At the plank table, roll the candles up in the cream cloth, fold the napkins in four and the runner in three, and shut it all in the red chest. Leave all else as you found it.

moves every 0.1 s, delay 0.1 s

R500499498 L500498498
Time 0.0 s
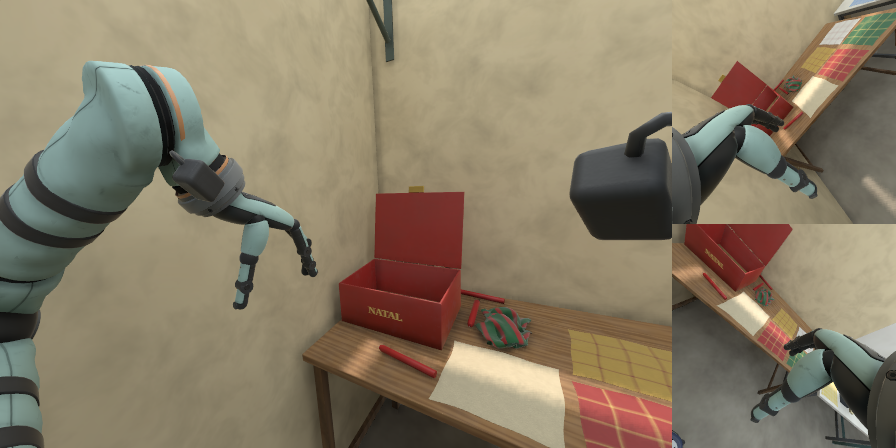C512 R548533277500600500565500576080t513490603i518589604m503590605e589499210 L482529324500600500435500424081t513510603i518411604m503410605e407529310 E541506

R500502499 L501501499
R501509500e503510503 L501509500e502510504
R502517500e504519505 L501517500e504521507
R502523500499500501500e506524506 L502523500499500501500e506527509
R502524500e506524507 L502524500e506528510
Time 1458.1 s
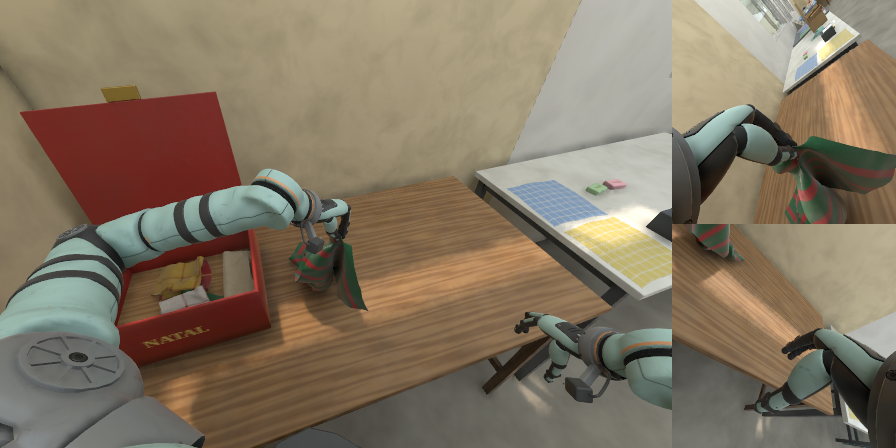C542 R588624302500600500495500600071t512497605i517581606m503581605e628575216 L502597352514598514431520430000t512468605i518459605m505458605e407574319 E526540

hold
hold
hold
hold
hold
hold
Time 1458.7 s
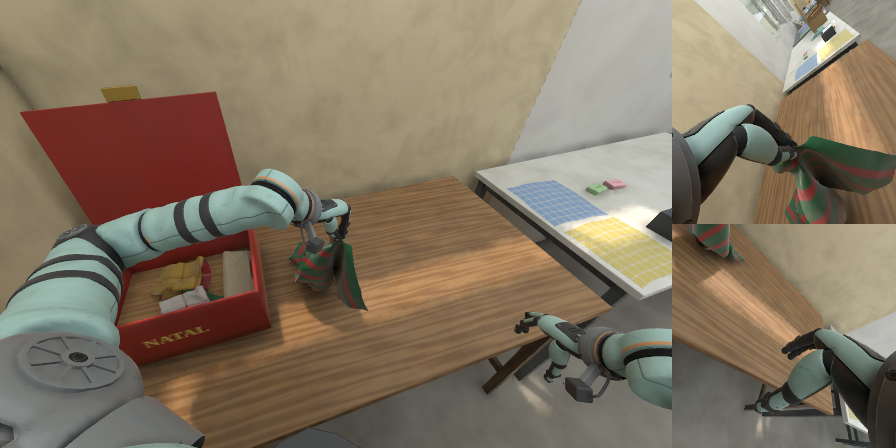C542 R588624302500600500495500600071t512497605i517581606m503581605e628575216 L502597352514598514431520430000t512468605i518459605m505458605e407574319 E526540

hold
hold
hold
hold
hold
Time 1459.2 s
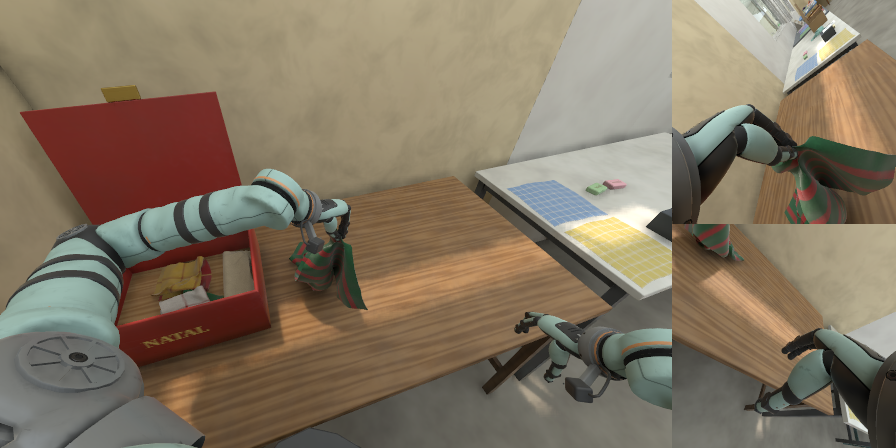C542 R588624302500600500495500600071t512497605i517581606m503581605e628575216 L502597352514598514431520430000t512468605i518459605m505458605e407574319 E526540

hold
hold
hold
hold
hold
hold
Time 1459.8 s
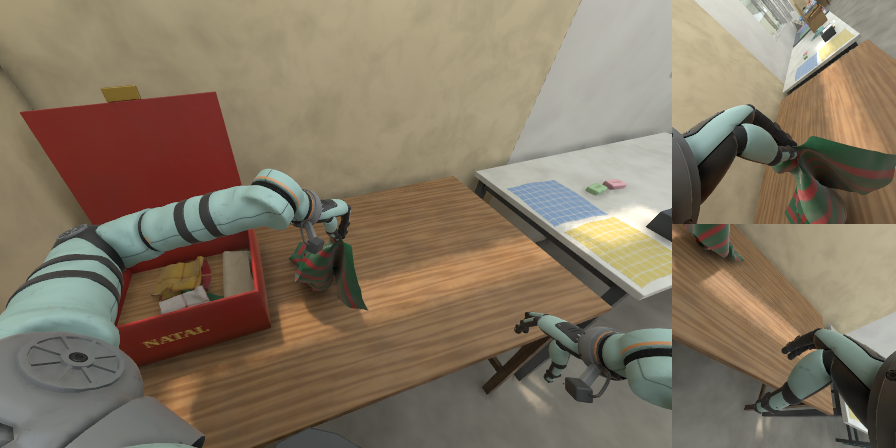C542 R588624302500600500495500600071t512497605i517581606m503581605e628575216 L502597352514598514431520430000t512468605i518459605m505458605e407574319 E526540

hold
B501497504
B504490514
B508481525
B511473536
B514466546
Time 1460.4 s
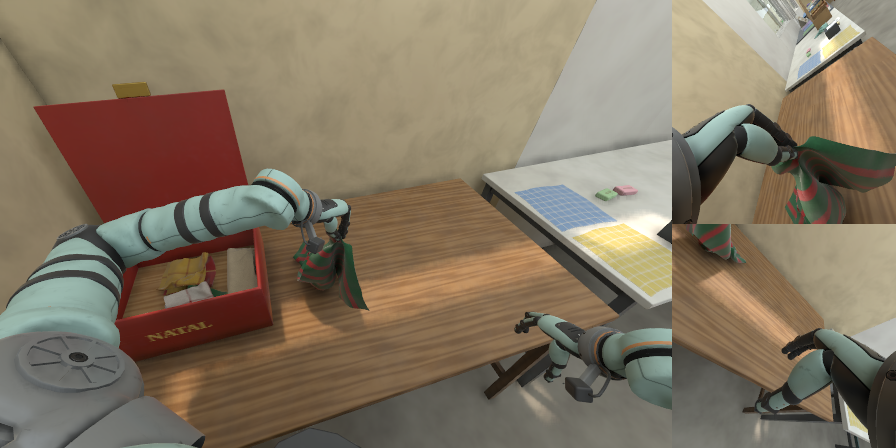C542 R589623302501600499495501600071t512497605i517581606m503581605e633575218 L503597352515598514431520430000t512468605i518459605m505458605e410574318 E526540

B518460555
B520455562
B522451569
B524448573
B526445575
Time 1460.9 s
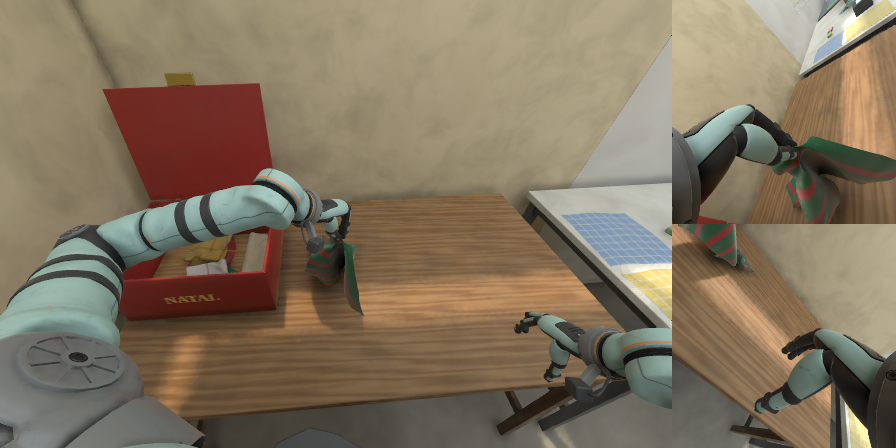C542 R588624303500600500495500600071t512497605i517581606m503581605e632575221 L502597352514598514431520430000t512468605i518459605m505458605e409574317 E526540

B526445576
B525446575
B524448572
B522451568
B520455562
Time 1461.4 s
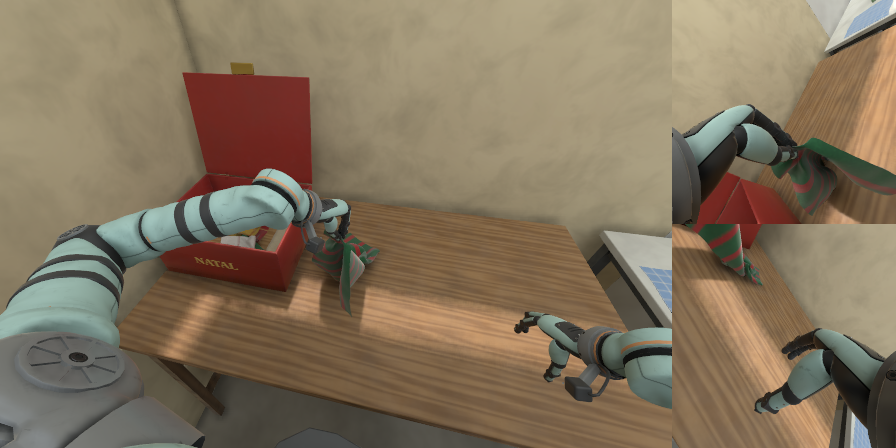C542 R588624303500600500495500600071t512497605i517581606m503581605e630575220 L502597352514598514431520430000t512468605i518459605m505458605e407574317 E526540

B517461554
B514467545
B511474535
B508482524
B504491512
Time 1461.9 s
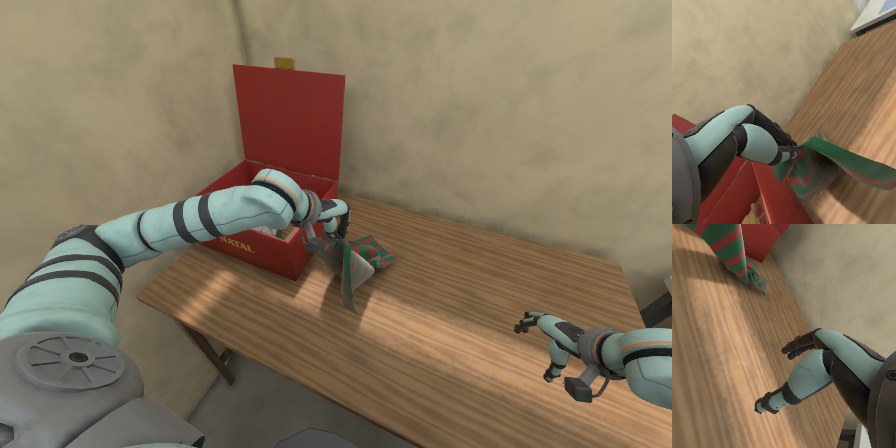C542 R587624302500600500495500600071t512497605i517581606m503581605e628575217 L501597352514598514431520430000t512468605i518459605m505459605e406574319 E526540

hold
hold
hold
hold
hold
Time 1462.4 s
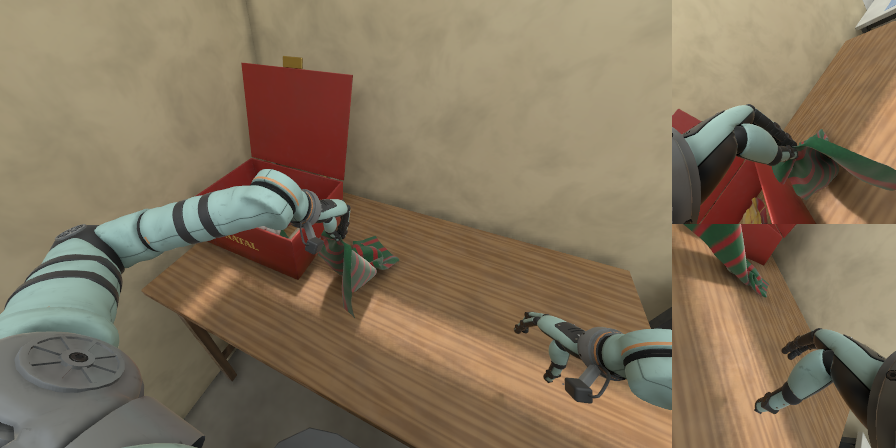C542 R588624302501600500495501600071t512497605i517581606m503581605e629575216 L502597352515598514431520430000t512468605i518459605m505458605e408574319 E526540

hold
E493500
E472500
E444500
E427500
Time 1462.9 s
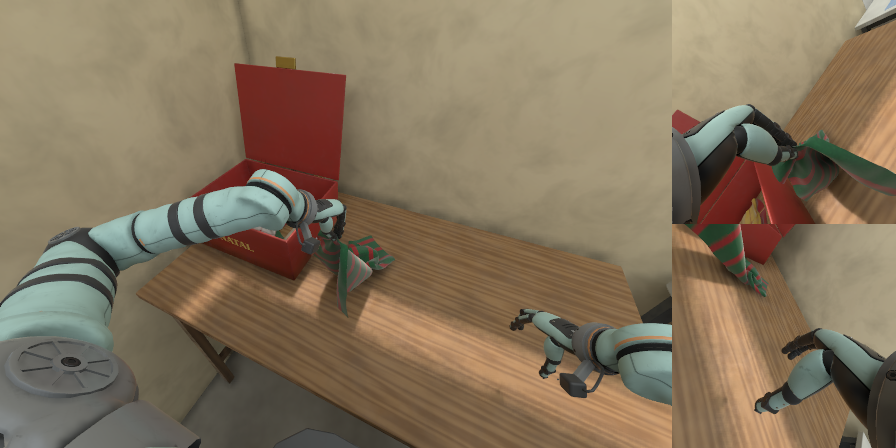C542 R583624308500600500489500599071t512497605i517581606m503581605e629575225 L494597351513598515436520426000t512468605i518459605m505458605e401574313 E522540

E431500
E455500
hold
hold
hold
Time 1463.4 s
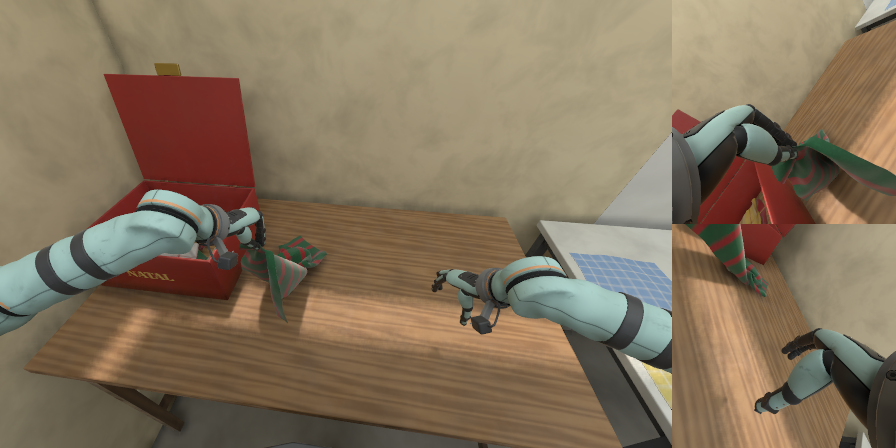C542 R558624328500600500462500592071t512497605i517581606m503581605e625575260 L461597345509598518459520411000t512468605i518459605m505458605e382574283 E506540

hold
hold
hold
hold
hold
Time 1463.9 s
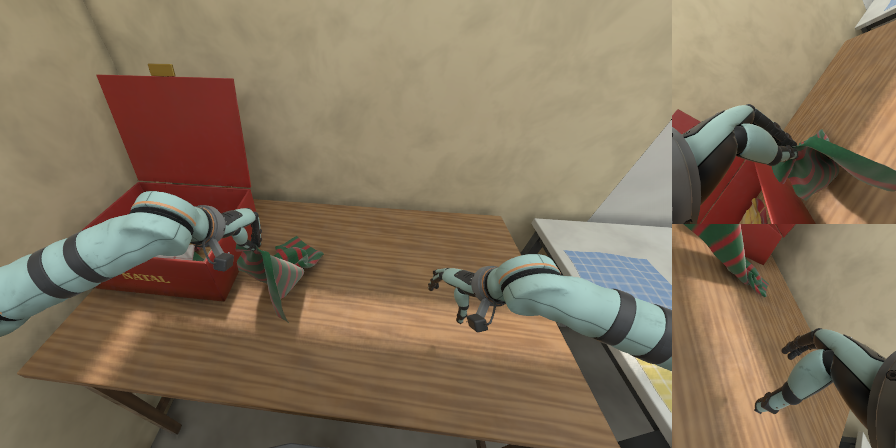C542 R558624328501600500462500592071t512497605i517581606m503581605e625575261 L460597345509598518459520411000t512468605i518459605m505458605e382574282 E506540

hold
hold
hold
hold
hold
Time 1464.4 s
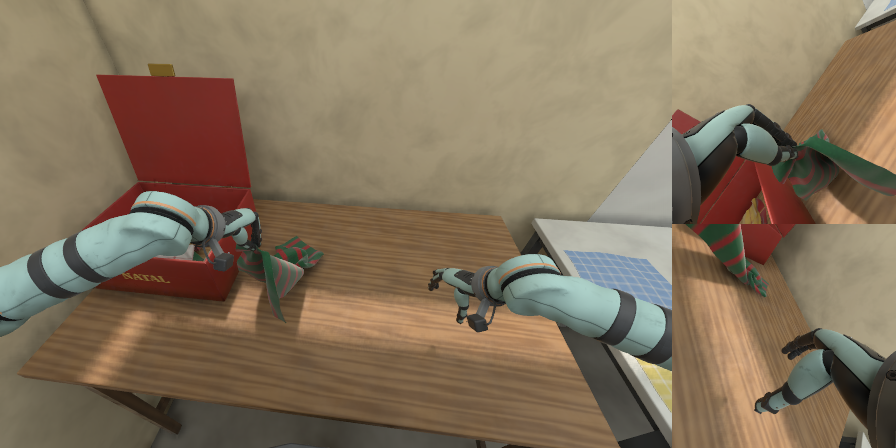C542 R558624328501600500461500592071t512497605i517581606m503581605e625575261 L460597345509598518459520411000t512468605i518459605m505458605e382574282 E506540

hold
hold
hold
hold
hold
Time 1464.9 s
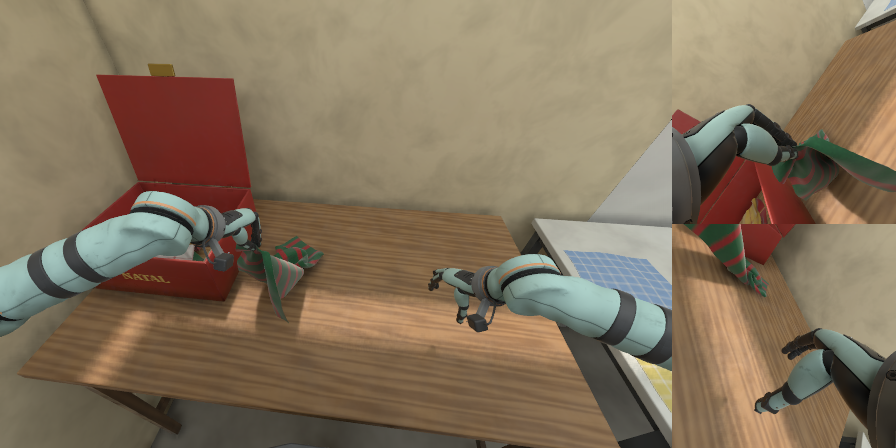C542 R558624328501600500461500592071t512497605i517581606m503581605e625575261 L460597345509598518459520411000t512468605i518459605m505458605e382574282 E506540

hold
R497496502500502504500t500504500i500497500m500496500 L506493502501497500500
R494493505499504509500 L512487506503494500500
R493491507498506512500m500496500 L516482509504492499500
R492490509498507513500t500501500m500499500 L519480511504490499500
R491490509498507514500t500506500i500498500m500498500 L520479511504490499500
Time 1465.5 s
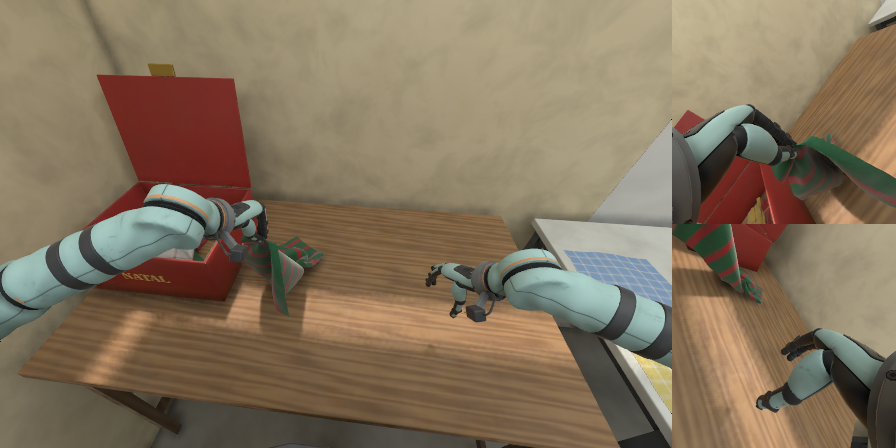C542 R555621331486599498468498595063t512501605i517578606m503577605e624576261 L465591349508597523468524408000t512468605i518459605m505458605e390575291 E506540

R491490509498508514500t500501500i500500499m500499500 L520478511505490499500
R490490509499508515500t500503500i500499500m500498500 L520478511505490500500
R490490508499508515500t500498500m500501500 L520478511504490500500
R491490508498507514500m500501500 L520478511505490499500
R490490509498507514500m500501500 L519478511505490499500
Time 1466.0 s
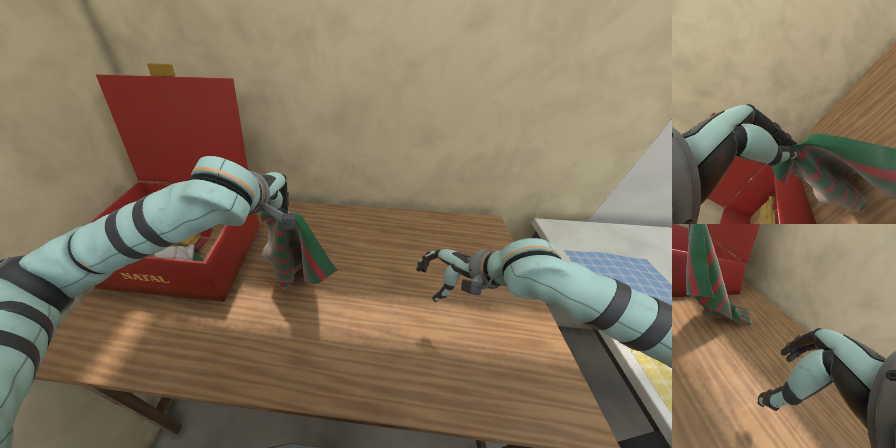C542 R548616336459591498484495599060t512503605i517577606m503576605e622579261 L477580356503595531487532406000t512468605i518459605m505458605e405572305 E506540

R490490509498508515500 L519478511504490499500
R489491508498508515500 L519479510504491499500
R489491508499507514500 L515484507504493500500
R489490508499507514500 L510488505503495500500
R489490509498508514500 L504493502
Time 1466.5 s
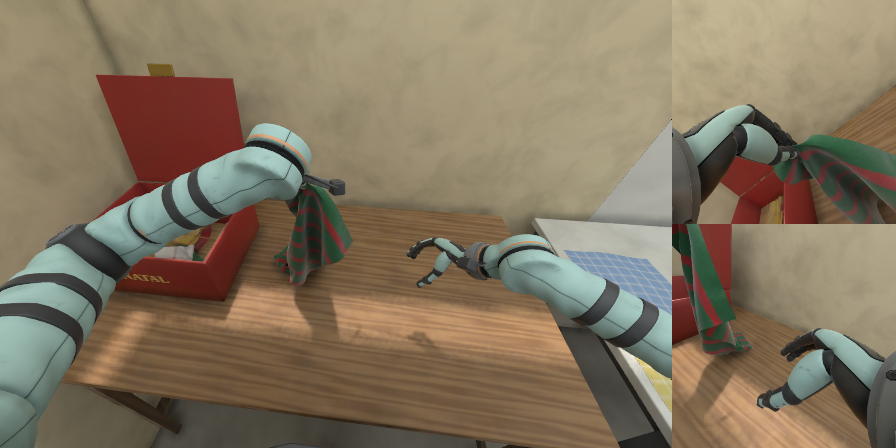C542 R542611342436577502499496600061t512502605i517577606m503577605e619585262 L486570362498592538503538408000t512468605i518459605m505458605e420567312 E506540

R489491508498507514500
R491493506499506511500
R494494504500504507500
R496496501
hold
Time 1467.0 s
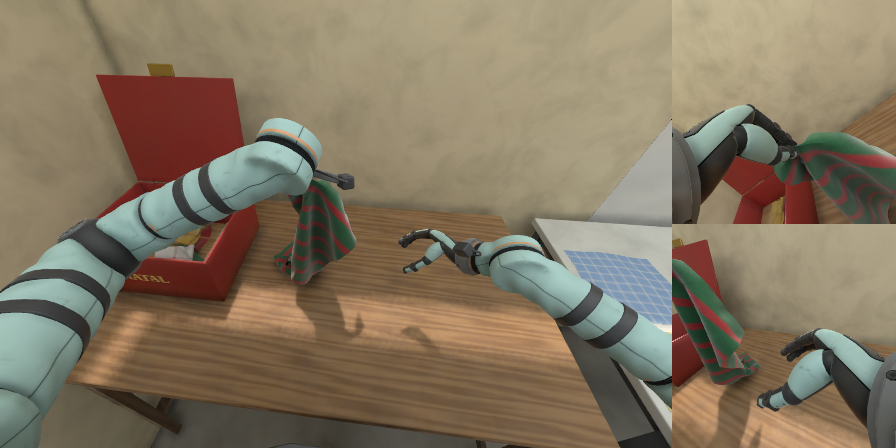C542 R537607346422562508510500600061t512502605i517577606m503577605e616590262 L487569362498592539504539408000t512468605i518459605m505458605e420567313 E506540

hold
hold
hold
hold
L498499498
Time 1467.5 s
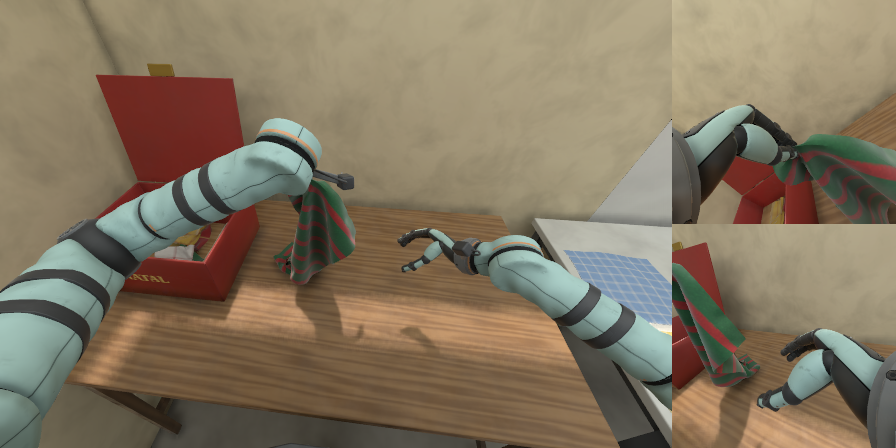C542 R537607346422562508510500599061t512502605i517577606m503577605e616590262 L487569362498592539504539408000t512468605i518459605m505458605e420567313 E506540

hold
hold
hold
hold
hold
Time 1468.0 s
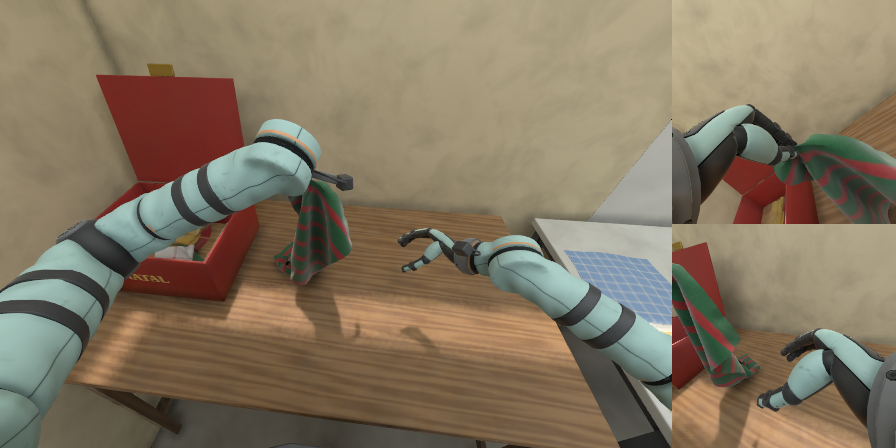C542 R537607346422562508510500599061t512502605i517577606m503577605e616590262 L487569362498592539504539408000t512468605i518459605m505458605e420567313 E506540

hold
hold
hold
hold
hold
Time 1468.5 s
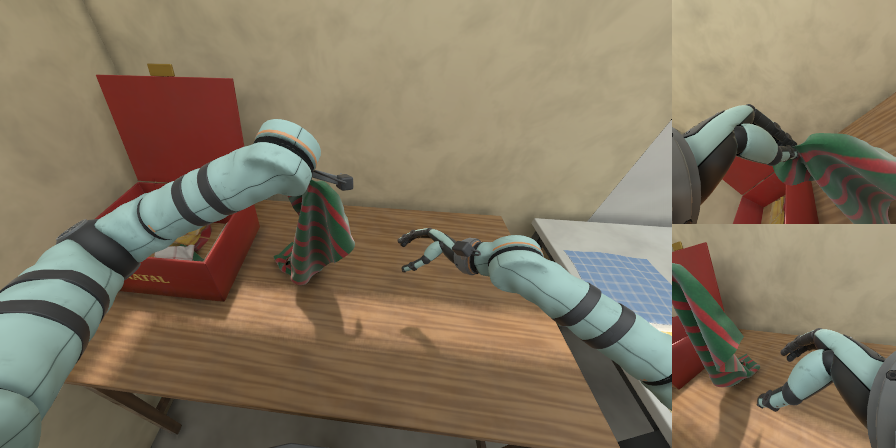C542 R537607346422562508510500599061t512502605i517577606m503577605e616590262 L487569362498592539504539408000t512468605i518459605m505458605e420567313 E506540

hold
hold
hold
hold
hold
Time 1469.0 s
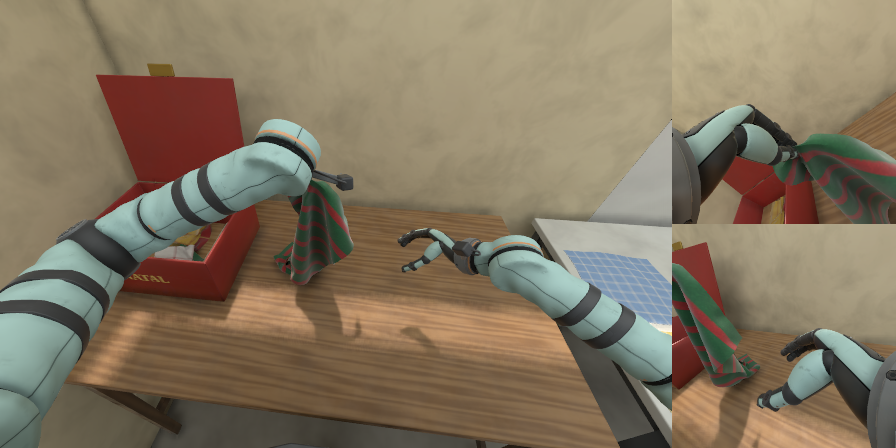C542 R537607346422562508510500599061t512502605i517577606m503577605e616590262 L487569362498592539504539408000t512468605i518459605m505458605e420567313 E506540

hold
hold
hold
L499498499499503500500
L499498499499507500500
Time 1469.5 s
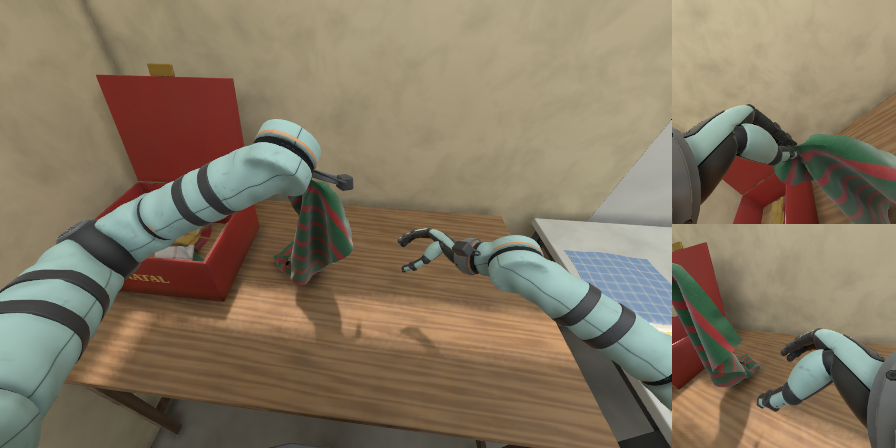C542 R537607346422562508510500599061t512502605i517577606m503577605e616590262 L487569362498592539503539408000t512468605i518459605m505458605e419567312 E506540

L498498499499509500500
L498498499498511501500
L498498499498512501500
L498498499498512500500
L498498499497512500500
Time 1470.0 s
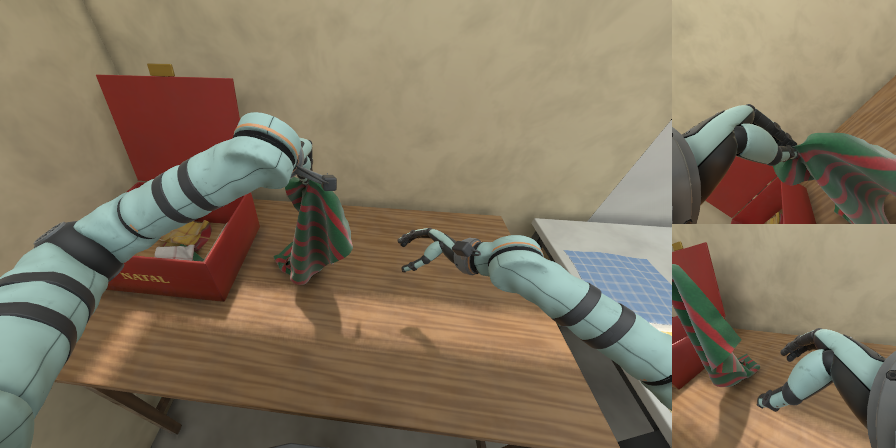C542 R537607346422562508510500599061t512502605i517577606m503577605e616590262 L486569362504593535484535408000t512467605i518459605m505458605e413567310 E506540

L498498499497512501500
L499497499498512501500
L498498500498511500500
L498499500498511500500
L499499499498512501500
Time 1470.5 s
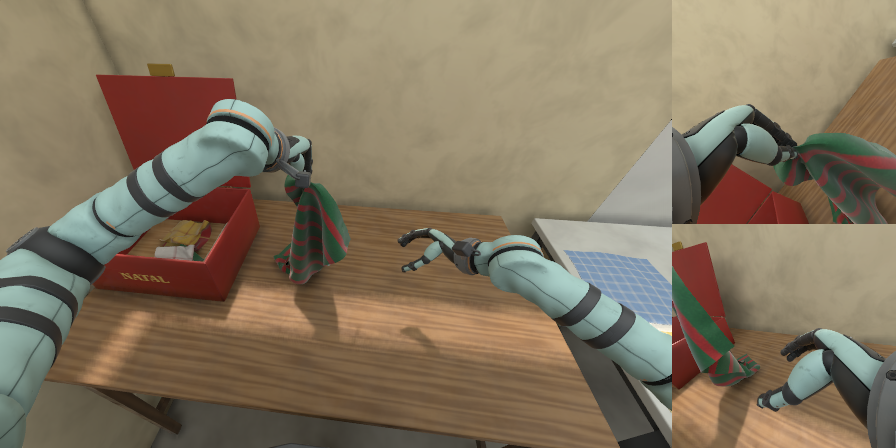C542 R537607346422562508510500599061t512502605i517577606m503577605e616590262 L486569363510595529463531412000t512467605i518458605m505458605e408567308 E506540

L499498499498512500500
L498498499497512500500
L498498499497512501500
L499498500498511501500
L499498500499508500500
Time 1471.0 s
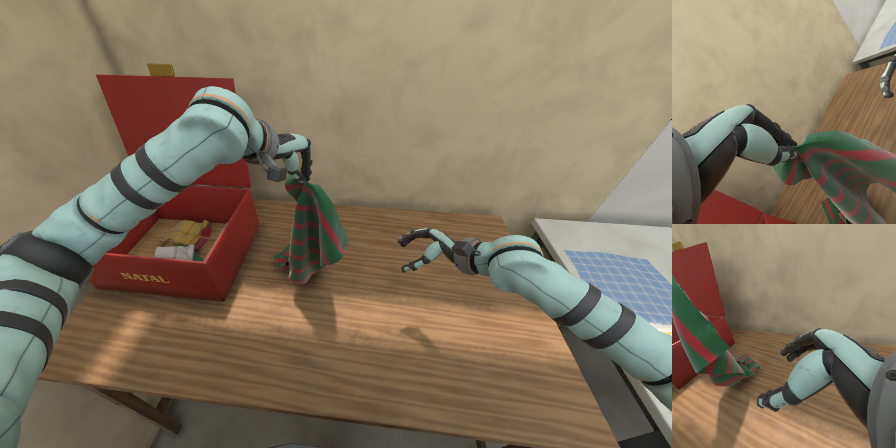C542 R537607346422562508510500599061t512502605i517577606m503577605e616590262 L485569363515597522443526422000t512467605i518458605m505458605e406566307 E506540

L499498499499506500500
hold
hold
hold
hold
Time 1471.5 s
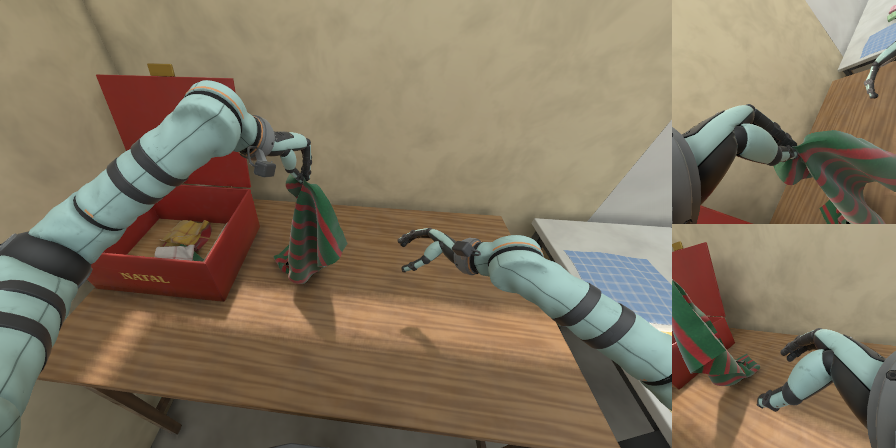C542 R537607346422562508510500599061t512502605i517577606m503577605e616590262 L485569363516597519438525426000t512467605i518458605m505458605e406566306 E506540

hold
L501499498
hold
hold
hold
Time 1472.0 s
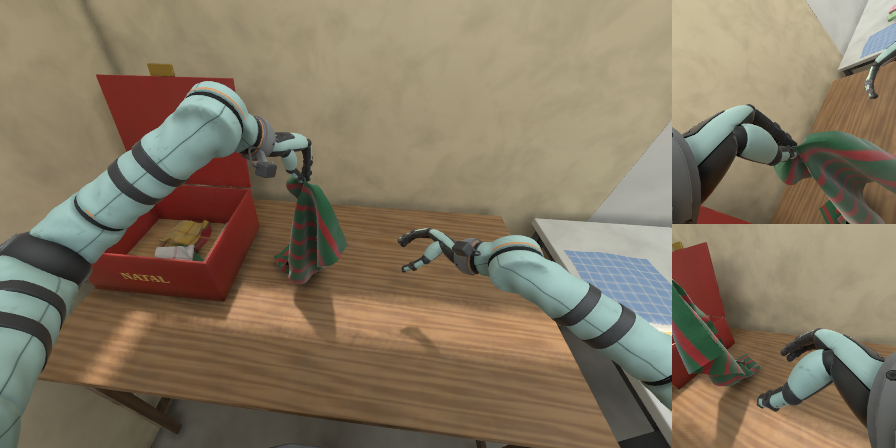C542 R537607346422562508510500599061t512502605i517577606m503577605e616590262 L486569363516597519438525426000t512467605i518458605m505458605e406567307 E506540

hold
hold
hold
hold
hold
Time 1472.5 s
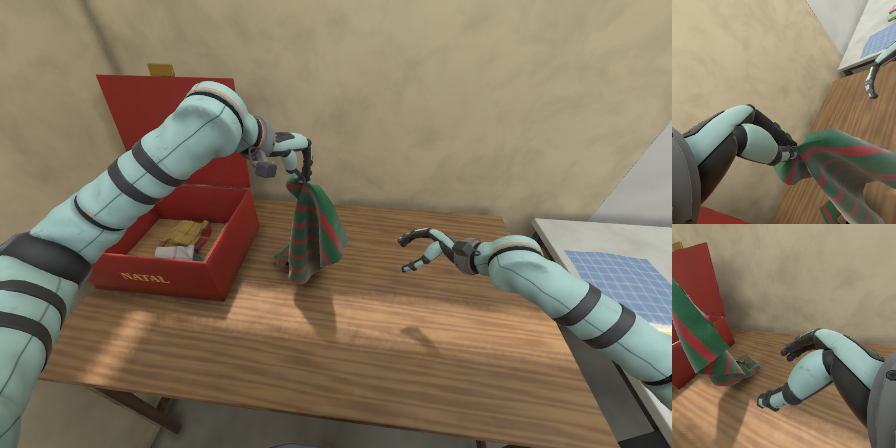C542 R537607346422562508510500599061t512502605i517577606m503577605e616590262 L486569363516597519438525426000t512467605i518458605m505458605e406567307 E506540

hold
hold
R496498502498497502500t500501500m500497500
R493497505497494503500t500503500i500494500m500495500
R490495508497492504500i500492500m500495500
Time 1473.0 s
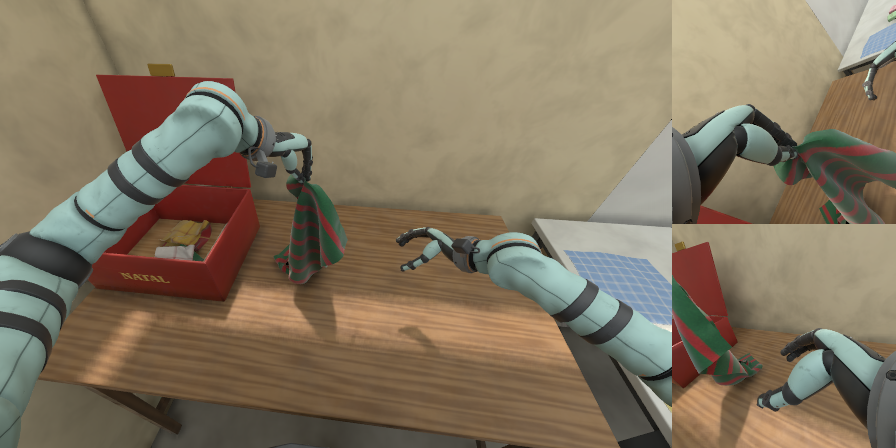C542 R536607347421561503506503600059t512503605i517576606m503574605e615588265 L486569363516597519438525426000t512467605i518458605m505458605e406567307 E506540

R489494510496490504500t500503500i500497500m500495500
R489494510495489504500t500503500i500498500m500496500
R488494510495489505500t500503500i500498500
R488494510496490505500t500503500
R488494510496490505500t500503500
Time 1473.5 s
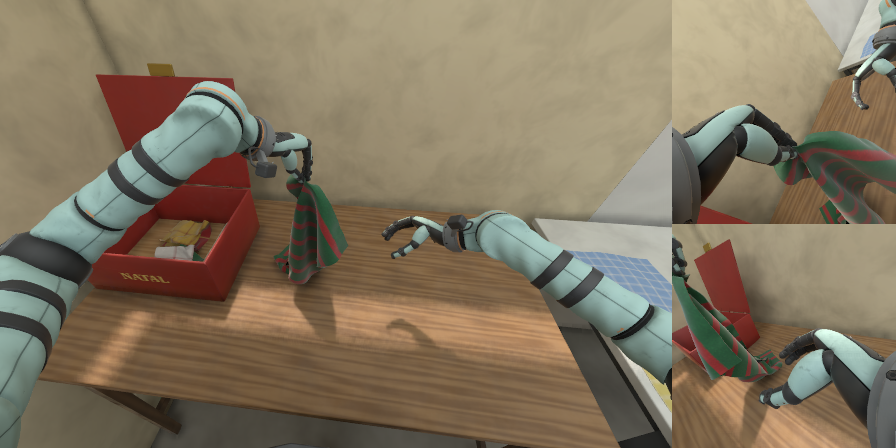C542 R529604353417553481485511598049t513507605i517569606m503569605e609585275 L486569362516597519438525426000t512467605i518458605m505458605e406567306 E506540

R488494509496490504500i500500499m500499500
R488495509496490504500t501509499i500495499m500496499
R488495510495490505500t500501500i500499500m500499500
R487494510495489505500i501501500m500501500
R487494510496489504500
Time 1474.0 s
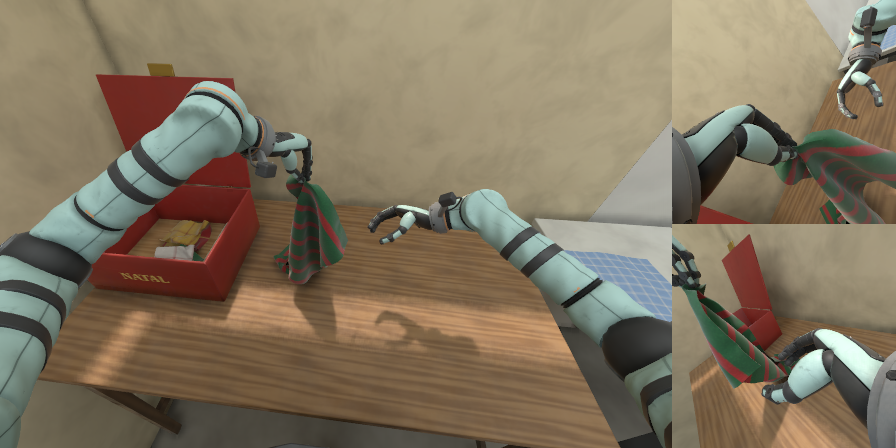C542 R523601358419542460463517591043t513511605i517567605m503567605e596585287 L486569362516597519438525426000t512467605i518458605m505458605e406567306 E506540

R488495510496490504500
R488495510496490504500
R488494509496491504500
R490495507497493503500
R493496503498495502500
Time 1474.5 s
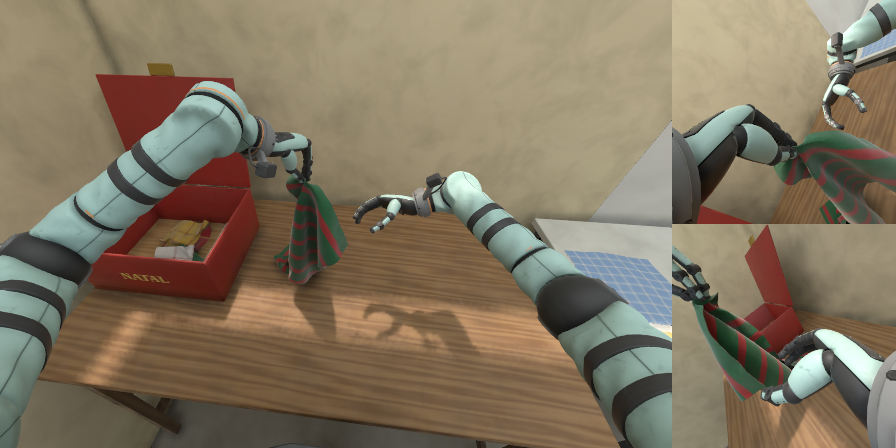C542 R516599363425532442446520582046t513510605i518569605m503569605e577578298 L486569362516597519438525426000t512467605i518458605m505458605e406566306 E506540

hold
R500498498
hold
hold
hold
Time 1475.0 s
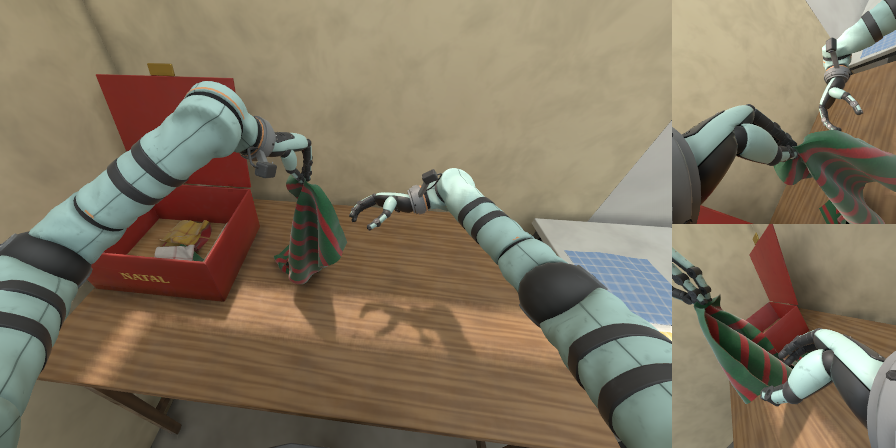C542 R516599364426531441444520580046t513510605i518569605m503569605e574576299 L486569362516597519438525426000t512467605i518458605m505458605e406567306 E506540

hold
hold
R501498497 L500498499
hold
hold
hold
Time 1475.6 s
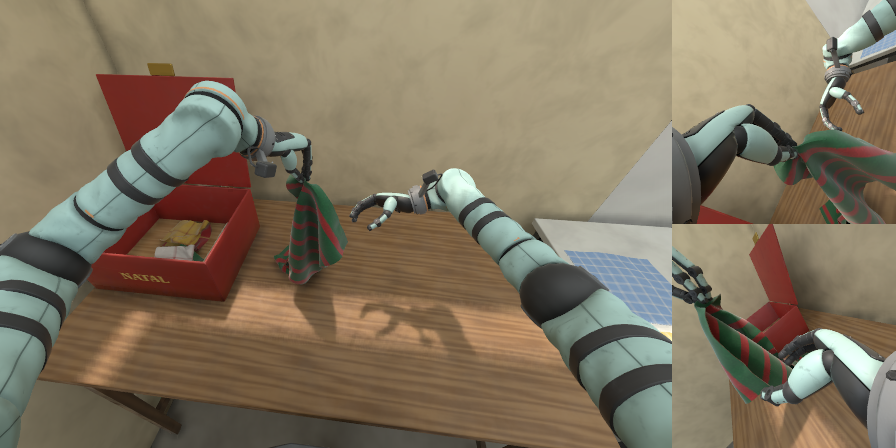C542 R516599364426531441444520580046t513510605i518569605m503569605e575576299 L486569362516597519438525426000t512467605i518458605m505458605e406566306 E506540

R500498498
hold
hold
hold
hold
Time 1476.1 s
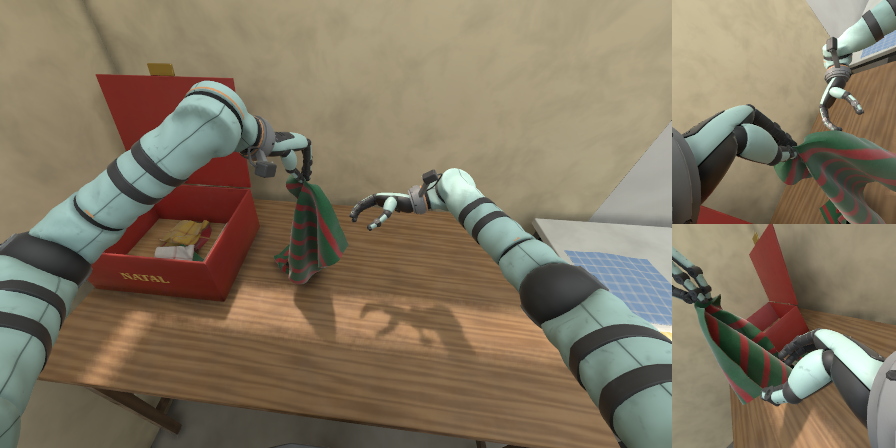C542 R516599364426531441444520580046t513510605i518569605m503569605e575576299 L486569362516597519438525426000t512467605i518458605m505458605e406566306 E506540

R497500494
R492501490500499500500e499510496
R490502488e498514494
R488503487
R487503486
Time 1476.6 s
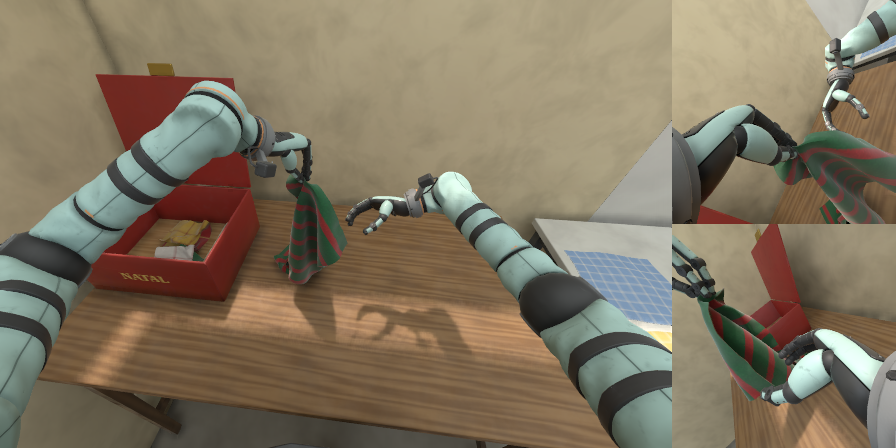C542 R512600360426531440444520580046t513510605i518569605m503569605e576582296 L486569362516597519438525426000t512467605i518458605m505458605e406566306 E506540

R487503486
R487503486
R488503487
R491502489
R494501492
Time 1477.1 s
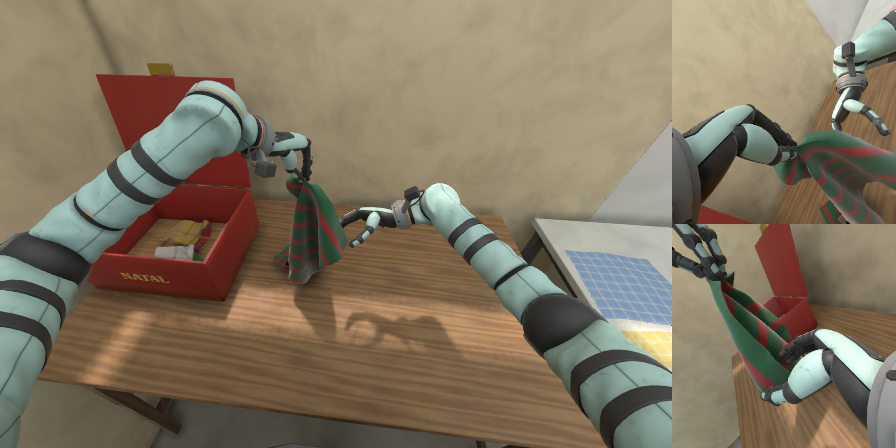C542 R505603354426531440444520580046t513510605i518569605m503569605e578588292 L486569362516597519438525426000t512467605i518458605m505458605e406566306 E506540

R497500495
hold
hold
R500498499
hold
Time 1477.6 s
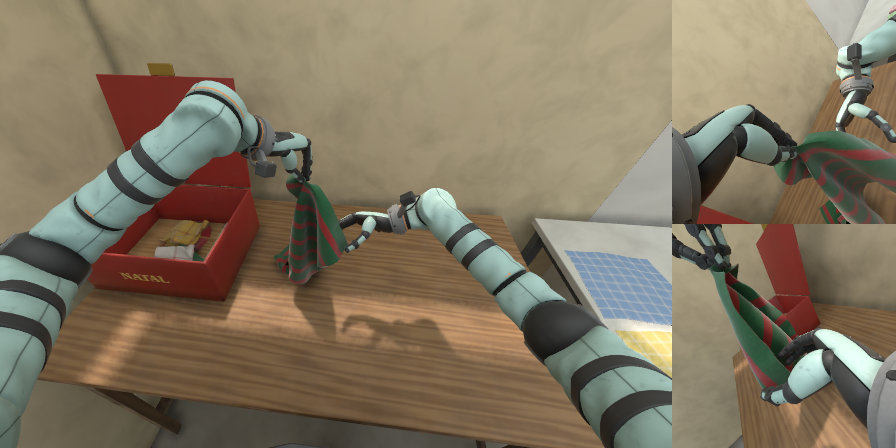C542 R503603352426531440443520580046t513510605i518569605m503569605e578589292 L486569362516597519438525426000t512467605i518458605m505458605e406566306 E506540

Rt500505500i500495500m500495500
hold
R500499498i500495500m500495500
Rt500504500i500495500m500495500
Rt500505499i500495500m500495500
Rt500505500i500495500m500495500
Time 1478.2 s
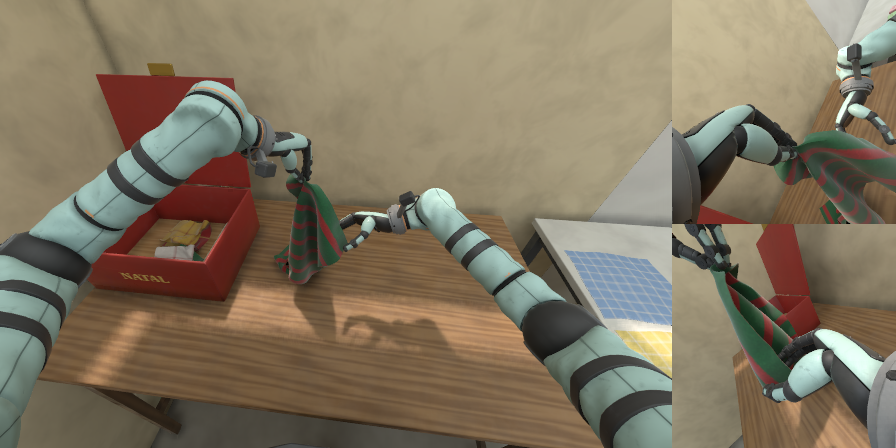C542 R503603352426531440443520580034t513515605i518562605m503562605e578589292 L486569362516597519438525426000t512467605i518458605m505458605e406566306 E506540

Rt500505500i500495500m500495500
Rt500504500i500495500m500495500
Rt500505500i500495500m500495500
Rt500505500i500495500m500495500
Rt500505500i500495500m500495500
